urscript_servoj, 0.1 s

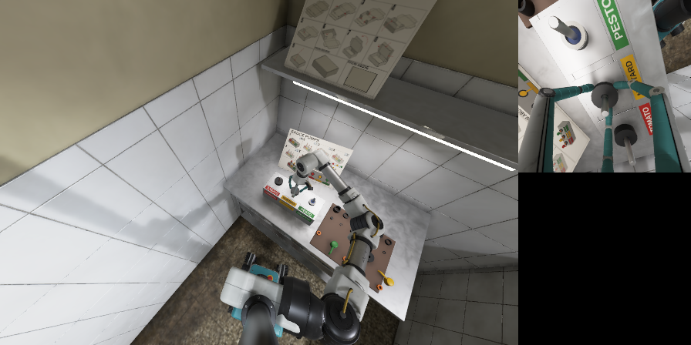R joints 73 26 -68 83 -108 102 125, 560 -47 144, 0 0 -100, -29 96 0, 50, tips 0 -31 199, 28 10 199, -23 24 199. Torso joints 434. Base. Camera 49 15 1095, 51 17 -85, 31 -95 0
servoj([1.2675, 0.4467, -1.1798, 1.4444, -1.8927, 1.7746, 2.1808])
rq_move(182)
set_thumb([0.000, -0.031, 0.199])
set_index([0.028, 0.010, 0.199])
set_middle([-0.023, 0.024, 0.199])
set_torso([0.434])
set_base([0.000, 0.000, 0.0000])

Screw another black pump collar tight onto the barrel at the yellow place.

servoj([1.2837, 0.4427, -1.1716, 1.4423, -1.8806, 1.7930, 2.1902])
rq_move(180)
set_thumb([0.000, -0.032, 0.199])
set_index([0.028, 0.011, 0.199])
set_middle([-0.025, 0.025, 0.199])
set_base([0.000, 0.000, -0.0001])
